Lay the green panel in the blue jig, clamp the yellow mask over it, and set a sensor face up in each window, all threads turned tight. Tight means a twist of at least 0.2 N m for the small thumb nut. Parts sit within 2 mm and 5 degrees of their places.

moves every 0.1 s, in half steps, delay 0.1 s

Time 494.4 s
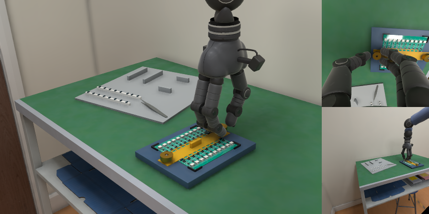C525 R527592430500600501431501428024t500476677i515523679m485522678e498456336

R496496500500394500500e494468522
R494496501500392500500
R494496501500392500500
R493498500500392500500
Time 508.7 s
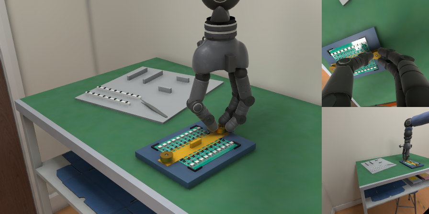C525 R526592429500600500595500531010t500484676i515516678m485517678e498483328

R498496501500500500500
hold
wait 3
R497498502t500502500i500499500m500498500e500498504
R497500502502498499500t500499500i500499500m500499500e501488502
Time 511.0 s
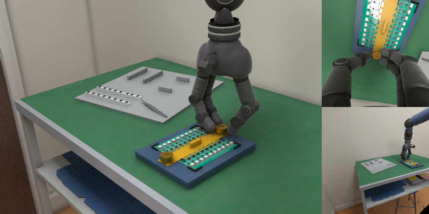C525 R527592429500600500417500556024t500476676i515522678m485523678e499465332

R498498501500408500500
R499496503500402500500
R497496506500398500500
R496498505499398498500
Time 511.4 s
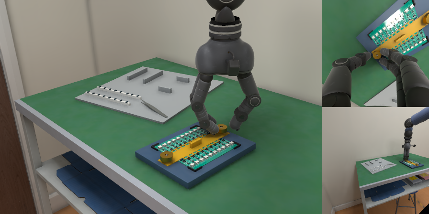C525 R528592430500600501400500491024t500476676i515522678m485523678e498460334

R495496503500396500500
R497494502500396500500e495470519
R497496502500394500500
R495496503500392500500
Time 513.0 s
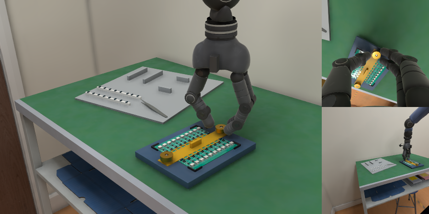C525 R526592430500600500592500460024t500476676i515522678m485523678e492433352

Rt500504500i500496500m500495500
hold
Rt500504500i500496500m500495500
Rt500504500i500496500m500495500
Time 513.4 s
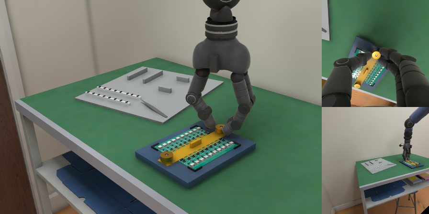C525 R526592430500600500592500460017t500480676i515519678m485519678e492433351

Rt500504500i500496500m500495500
Rt500504500i500496500m500495500
Rt500501500i500499500m500498500
Rt500505498i500497499m500496498
Rt500506498i500496499m500494498
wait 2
R498500501500510500500
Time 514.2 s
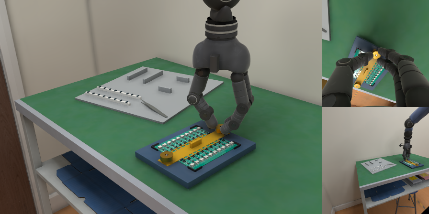C525 R526592430500600500592500460010t500483677i515515678m485515678e492433351

R498502501500534500500
R498504501500556500500
R499506503500566500500
R499506503500568500500
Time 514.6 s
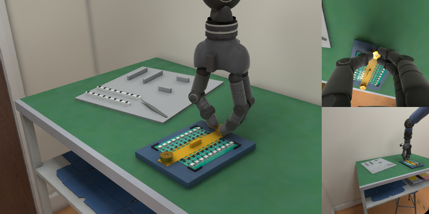C525 R526592430500600500581500442010t500483677i515515678m485515679e493436349

R499508503500568500500
R499506503499568498500
R499506503499568498500
R501508502500568500500
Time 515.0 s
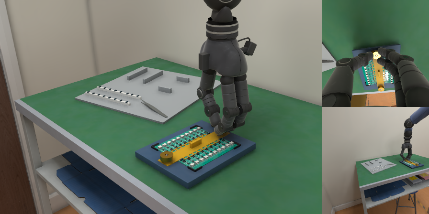C525 R526592431500600500545500411010t500483677i515515678m485516679e495442346

R501506502502568499500
R501506502502568499500
R500506500500568500500
R500506500500568500500
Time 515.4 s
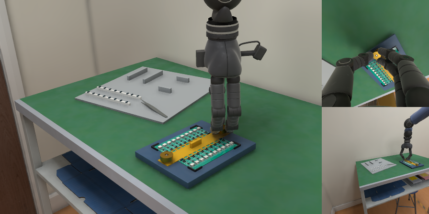C525 R527592431500600501492501400010t500484676i515516678m485516679e496449341

R501508502500568500500
R500506500500568500500i500495498
R500506500499568498500t500506498i500494498m500492497
R500506500499568498500
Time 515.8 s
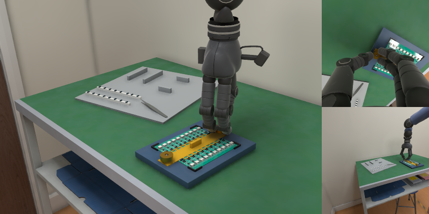C525 R527592431500600501452500412010t500484676i515516678m485516679e497453338

R500506500502566499500
R500508500502566499500
R499506498500568500500
R500506500500568500500
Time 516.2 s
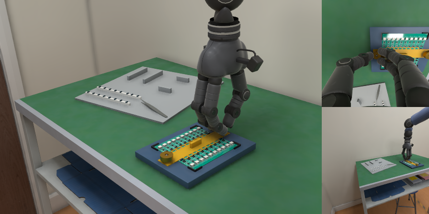C525 R527592430500600501417501444010t500484676i515516678m485516678e498458335

R500506500499568498500
R499506498499568498500
R499506498500568500500t500507497i500493497m500491497
R499506498502568499500
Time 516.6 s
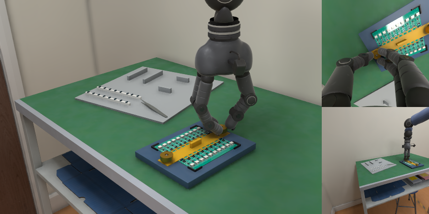C525 R527592430501600500401501489010t500484676i515516678m485516678e498463333

R499508498502568499500
R497506499500568500500
R497506499500568500500
R497506499499568498500
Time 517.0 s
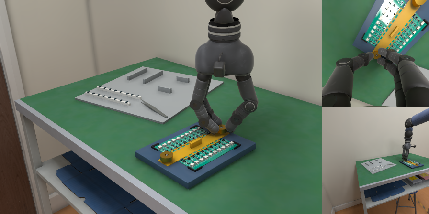C525 R527592429500600501409500542009t500484676i515516677m485516678e499470330

R497506499499568498500
R497508499500568500500
R497508499500568500500
R497506499500568500500
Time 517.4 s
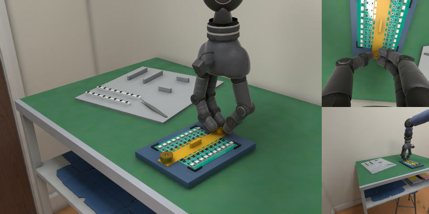C525 R527592429501600500439500579009t500484676i515515677m485515678e499474329

R497506499500568500500
R497508499500568500500
R497508499500568500500
R496506500499568498500
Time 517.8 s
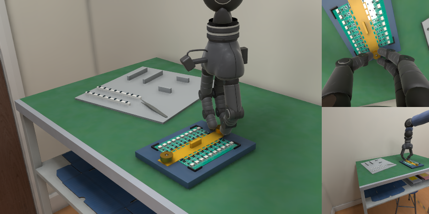C525 R527592429501600500477500597009t500483676i515515677m485515678e499477328

R496506500499568498500i500495499
R496506500500568500500
R496508500500568500500t500508498i500497500m500493498
R496508500500568500500
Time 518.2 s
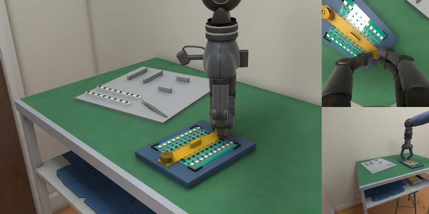C525 R526592429501600500530500595010t500483676i515514677m485516678e499482328

R496506500500570500500
R496508500500562500500
R497508499500546500500
R497506499500532500500t500509497i500501501m500489497
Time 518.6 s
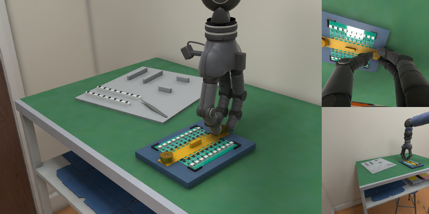C525 R526592429500600500565500576010t500482677i515511677m485518679e498485327

R499506498499526498500t500510496i500502501m500488496
R499508498499524498500
R499508498500524500500t500511496i500502501m500486495
R499506498500530500500
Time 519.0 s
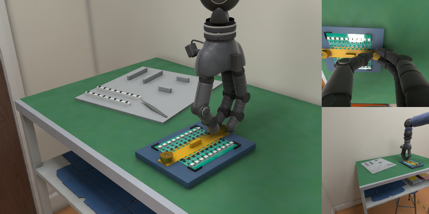C525 R526593430501600500578500562009t500483676i515510676m485518679e498486327

R499506498500548500500t500512495i500502501m500485494
R499508498500552500500
R499508498499534498500t500514494i500502501m500483493
Rm500481493
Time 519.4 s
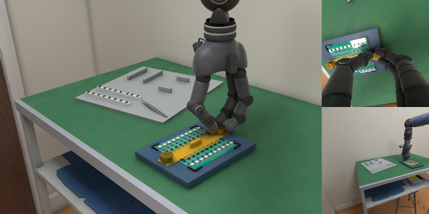C525 R525593430500600501593500535008t500483676i515508675m485519679e498489327

Rt500515494m500480493
hold
R498498501500500500500t500516493i500502501m500479491
hold
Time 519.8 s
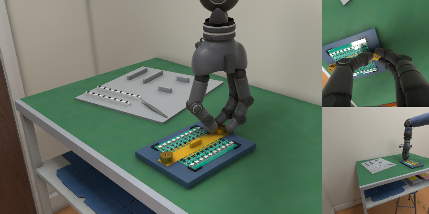C525 R525593430501600500594499534008t500484676i515508675m485519679e498489327

Rt500517493i500500501m500477491
hold
R497496502500500500500t500515494i500502501m500479492
Rt500511496i500505502m500482493
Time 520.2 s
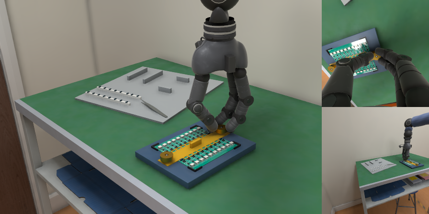C525 R525592430500600500594500534006t500485676i515508676m485519679e498489327

Rt500506498i500507503m500485495
Rt500498501i500502500m500495499
hold
R495506499i500499499m500496499
R496512498500502500500t500493502i500504500m500500499e500500500
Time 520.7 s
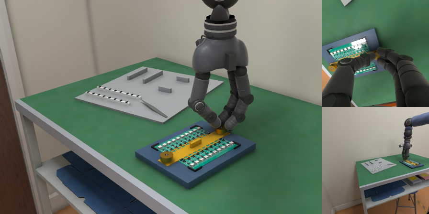C525 R526591430500600500594500534001t500490674i515512677m485515678e498488327

R497516495t500488503i500508501m500505500e501494502
R497516495498498501500t500486503i500510501m500507500e501490506
R497514495498480501500t500484505m500507501e501490506
R497512495497444499500t500482506e500490504
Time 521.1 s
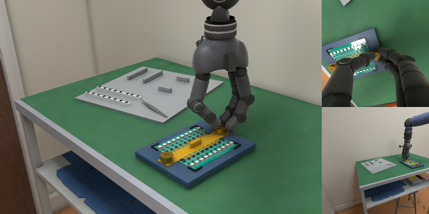C525 R526592430500600500594500534007t500489672i515519678m485519678e498486328

R498510492499414498500t500480507e501490502
R498510489500402500500t500478507m500501500e502488499
R500504493500398500500t500491503m500499500e501486497
R501498497500398500500t500497501m500499500
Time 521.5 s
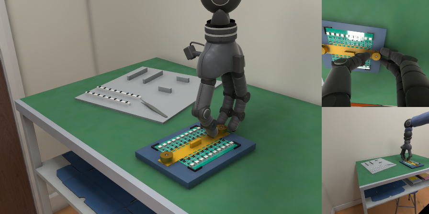C525 R526593429500600500565500576028t500473677i515523678m485523678e498482328

R502498499499396498500t500500501e501482506
R503498501500396500500t500502500
R501498502502396499500t500503500e502476503
R501498502502398499500
